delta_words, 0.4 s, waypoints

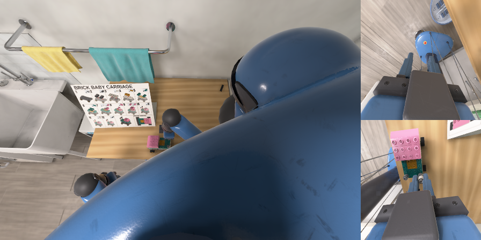R -73 687 216, -17 99 -1, -6 0 100, 14. L -329 735 -21, 0 100 0, 78 0 62, 40. Base. Head -38 66. Camera 825, 0 91 41, 100 0 0

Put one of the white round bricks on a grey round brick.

R right 5 down 10 near 4 cw 5 close 14 L right 0 B500500500
